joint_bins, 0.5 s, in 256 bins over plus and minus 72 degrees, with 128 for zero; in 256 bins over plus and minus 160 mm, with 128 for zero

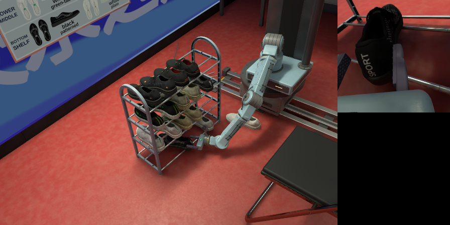R joints -16 114 -44 43 -77 66 -48, 695 -185 87, 37 -93 -4, -93 -37 2, 70. Torso joints 12. Base. Camera 1738 741 1593, -51 -54 -67, -66 75 -10

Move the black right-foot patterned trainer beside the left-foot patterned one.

105 104 136 182 124 117 153 246 127 128 128 128
